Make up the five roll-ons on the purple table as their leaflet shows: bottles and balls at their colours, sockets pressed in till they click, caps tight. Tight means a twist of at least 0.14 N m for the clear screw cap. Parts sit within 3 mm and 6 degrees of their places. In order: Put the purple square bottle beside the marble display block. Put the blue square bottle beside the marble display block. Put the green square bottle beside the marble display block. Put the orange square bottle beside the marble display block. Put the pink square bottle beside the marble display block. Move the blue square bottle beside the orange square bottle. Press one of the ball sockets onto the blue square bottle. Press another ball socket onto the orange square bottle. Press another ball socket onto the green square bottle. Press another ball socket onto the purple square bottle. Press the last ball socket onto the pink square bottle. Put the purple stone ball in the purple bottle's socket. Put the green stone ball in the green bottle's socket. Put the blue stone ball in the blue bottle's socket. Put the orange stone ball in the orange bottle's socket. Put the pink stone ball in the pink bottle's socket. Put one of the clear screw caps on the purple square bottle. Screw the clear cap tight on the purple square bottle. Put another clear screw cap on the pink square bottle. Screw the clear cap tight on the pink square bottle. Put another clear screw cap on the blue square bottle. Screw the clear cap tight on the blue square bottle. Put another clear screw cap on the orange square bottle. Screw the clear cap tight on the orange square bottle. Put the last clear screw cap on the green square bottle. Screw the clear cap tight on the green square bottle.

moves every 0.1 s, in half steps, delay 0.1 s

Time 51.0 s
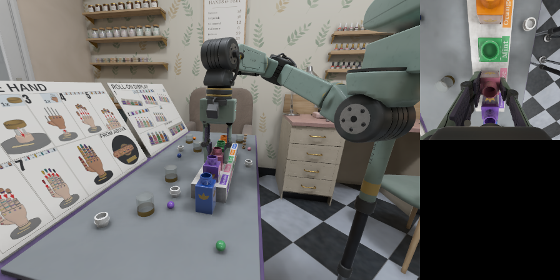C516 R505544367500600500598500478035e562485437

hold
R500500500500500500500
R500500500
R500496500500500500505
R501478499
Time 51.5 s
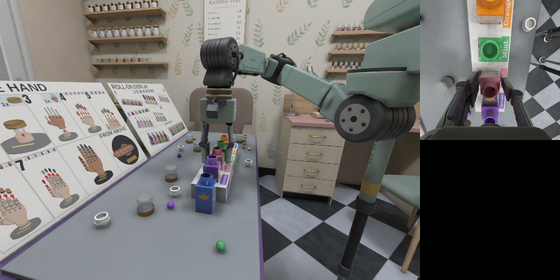C516 R505544367500600500598500478047e562485437

R500454494
R495432479e480488486
R490424458e454492476
R484448430e437482459
R479480406e421480444
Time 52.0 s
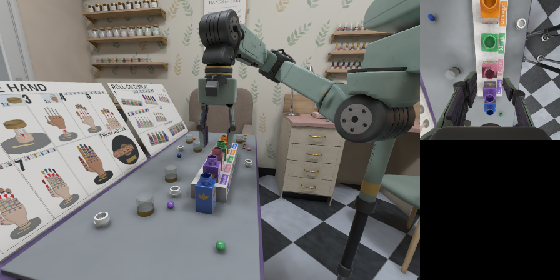C516 R503529361500600500598500478052e554481432

R476512397e406508442
R478532407e414522446
R487538430
R492532456
R497518480
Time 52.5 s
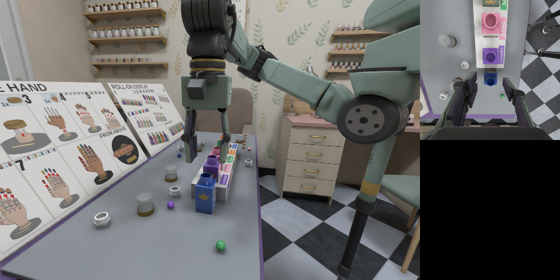C516 R498534337501600501598500478052e535483418

hold
R500500500
hold
R500502500
R501514501500502500500
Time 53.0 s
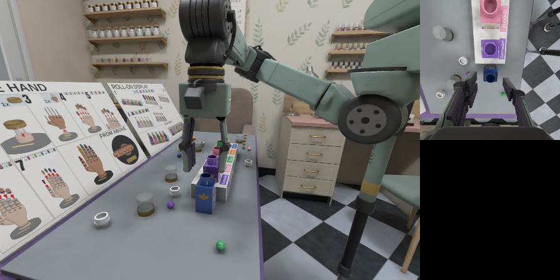C516 R498535336500600500598500478052e534483418

R501530501
R501544501
R500550500
R500542500
R501528499
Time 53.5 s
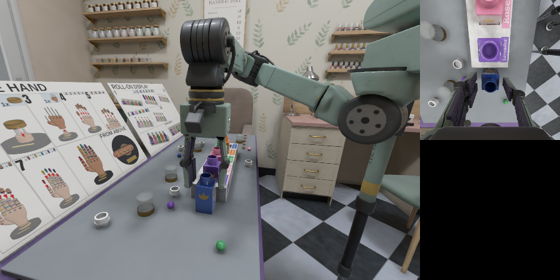C516 R498546336500600501597500477052e533486419

R500512500
R500504500
hold
R500500500500500500460
R500500500500500500460
R500500500500500500460
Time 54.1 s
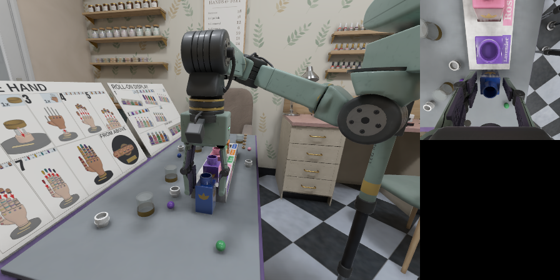C516 R498548336500600500597500478048e533488419

R500500500500500500460
R500500500500500500463
hold
hold
hold
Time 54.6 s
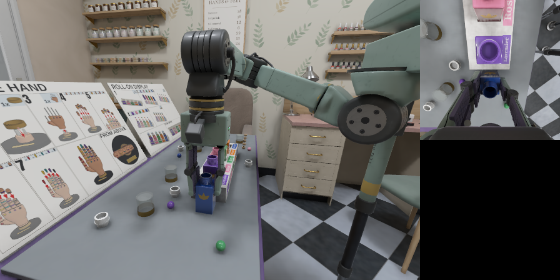C516 R498548336500600500597500478035e533488419

R500478500
R500452500
R500424500
R502408504
R505406524
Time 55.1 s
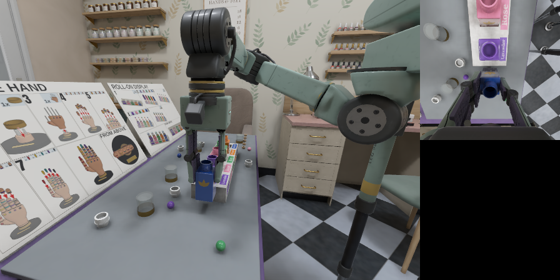C516 R498538336500600500597500477035e534484419

R508410546
R513432570
R518450589
R521468597
R523476604
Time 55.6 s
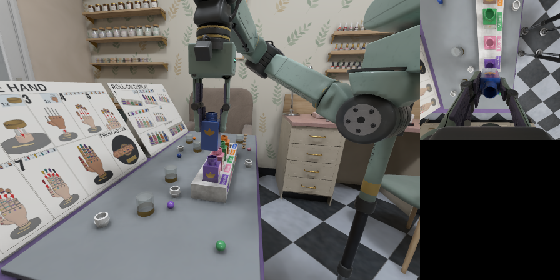C516 R501517350500600500597500477035e546479426

R523486604
R521494606e588508544
R521502608e596502538
R523504604e597496528
R521512603500498500500e590506524
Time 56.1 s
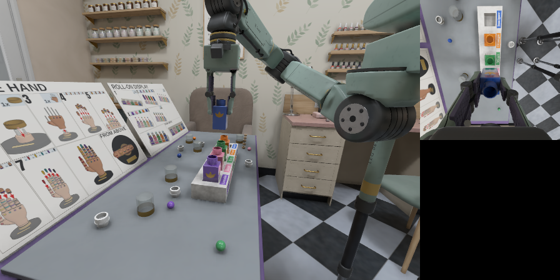C516 R507514379500600500597500478035e569483439

R523520601e584510519
R521530600e578510513
R520540593e568520512
R515560575e562512507
R510576551e548514504
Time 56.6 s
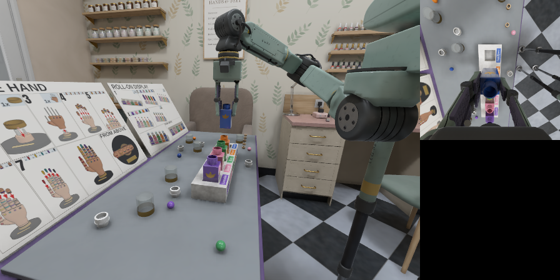C516 R514522409500600499598500478035e595487444

R505566524
R502548507
R500526500
hold
hold
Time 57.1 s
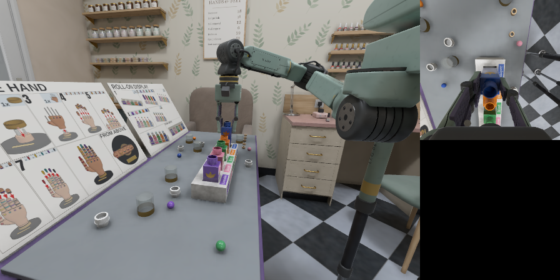C516 R515536414500600500598500478035e598491445

hold
R500518500
R500536500
R500540500
R501532499
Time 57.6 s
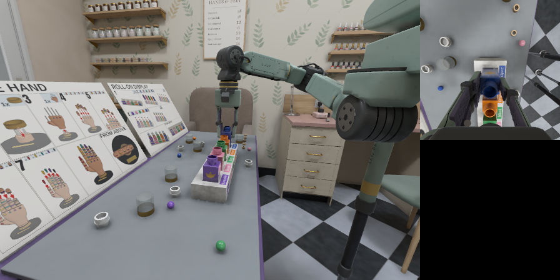C516 R515541414500600500598500478035e598493446

R501516499
R500506500
hold
hold
R500500500500500500512
hold
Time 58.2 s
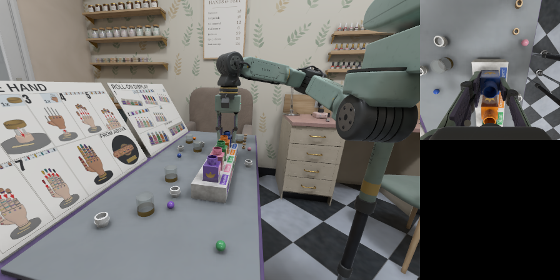C516 R515544414500600500598500478035e599495446

hold
hold
R500496500
R500480500
R499462501
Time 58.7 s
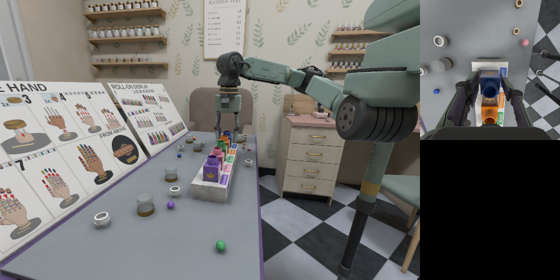C516 R515544414500600500598500478047e599495446

R488444513
R473436529
R455462548
R440494564500500500490
R435520571
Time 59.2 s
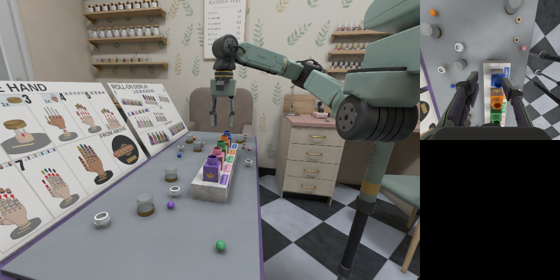C516 R509531420500600500598500478047e594490445

R437536567
R444548560
R452558551
R468554536
R485542516
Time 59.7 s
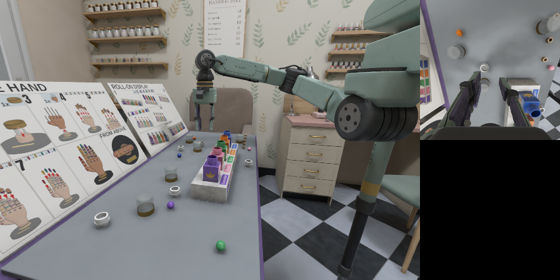C516 R493541437501600499598499478037e582496446

R495524506
hold
hold
hold
R501518499
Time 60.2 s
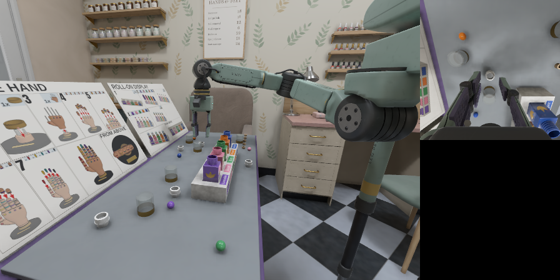C516 R491547440500600500598500478037e581499446

R501536499
R500540500
R500532500
R500518500
hold
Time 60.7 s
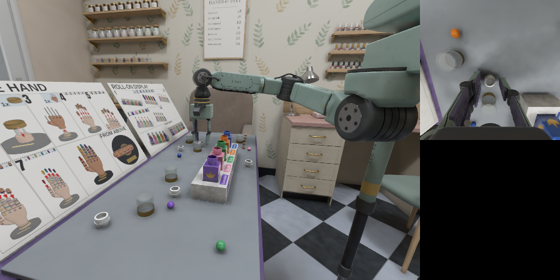C516 R492555439500600500598500478037e581502447

R500500500
R500500500500500500463
hold
hold
hold
hold
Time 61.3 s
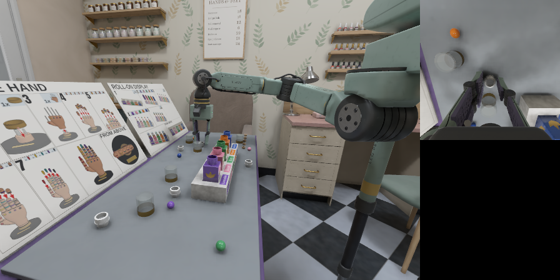C516 R491555439500600500598500478021e581503447

hold
hold
hold
hold
hold
R501482499
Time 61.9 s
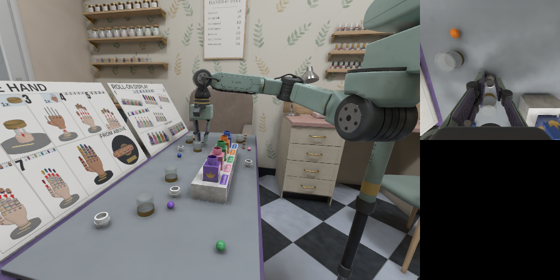C516 R491555439500600500598500478020e581503447

R504460496
R515440484
R529430469
R541428456
R549434448
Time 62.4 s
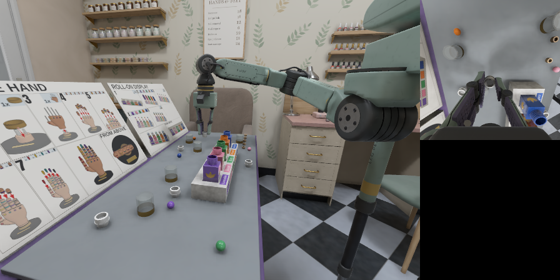C516 R497539433499600500598501478020e586494446

R555442442
R556448440
R558460439
R558472439
R540498458
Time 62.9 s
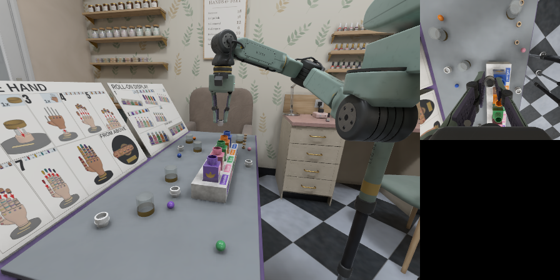C516 R511527418499600501598501478020e594488444

R519518480
R507518493
hold
R500500500
hold
R500502500
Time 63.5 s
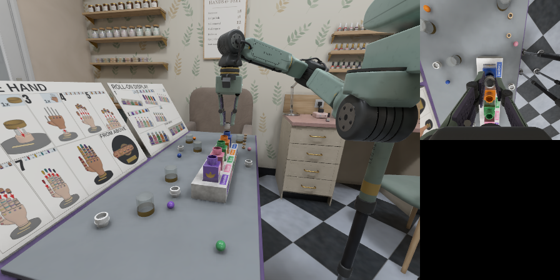C516 R515529414500600500598500478020e598488444

R500508500
R499516501
R499518501
R500516500
R500516500
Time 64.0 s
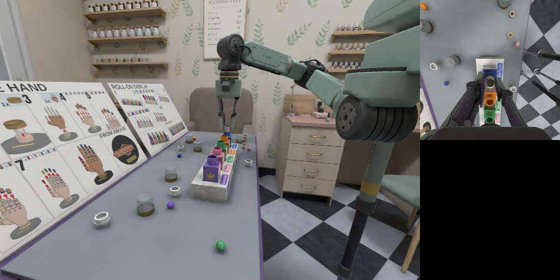C516 R515532414500600500598500478020e598490445

R500520500
R500522500
R500524500
R500518500
hold
R500510500
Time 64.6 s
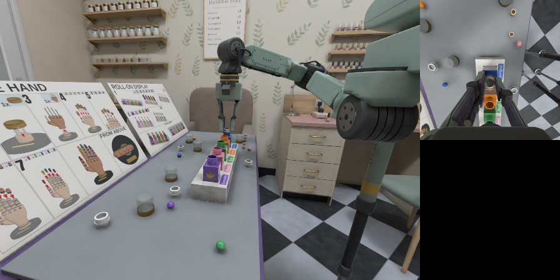C516 R515534414499600500598501478020e598491445

R500502500
hold
R500500500
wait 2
R500500500500500500512
hold
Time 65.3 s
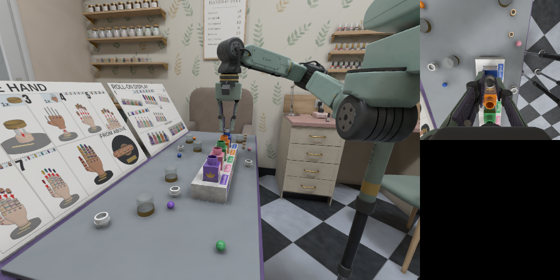C516 R515534414500600500598500478020e598491445

hold
hold
R500490500500500500505
R497468500
R475462506
